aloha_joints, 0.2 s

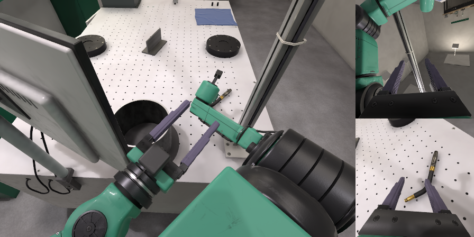R joints -1 40 -3 80 -2 -57 -86, 466 -574 73, 39 -60 -70, -92 -26 -29, 56. L joints 58 25 -99 130 -46 -24 88, 236 -222 404, 13 -99 10, 97 15 17, 56. Torso joints 738. Camera 108 -53 664, 46 -42 -79, -67 -74 0
[1.021, 0.444, -1.723, 2.267, -0.797, -0.419, 1.538, 0.70, -0.013, 0.700, -0.058, 1.402, -0.041, -0.989, -1.496, 0.70, 0.738]

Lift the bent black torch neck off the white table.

[1.099, 0.332, -1.757, 2.238, -0.585, -0.574, 1.538, 0.70, 0.115, 0.721, -0.106, 1.326, 0.069, -1.164, -1.584, 0.70, 0.738]
